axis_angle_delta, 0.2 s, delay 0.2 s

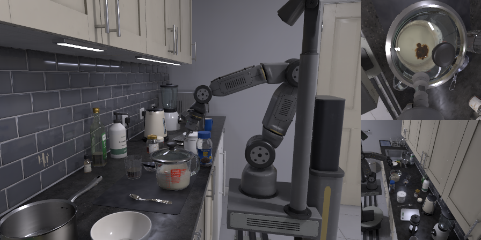R 355 79 184, 36 9 -93, 93 -4 35, 40. Base. Camera 160 1036 442, 21 -96 -17, -98 -21 -1

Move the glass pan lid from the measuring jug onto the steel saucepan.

position: 0.8 0.4 -3.3; rotation: -0.19 0.98 -0.02 2.5; gripper: 0.0
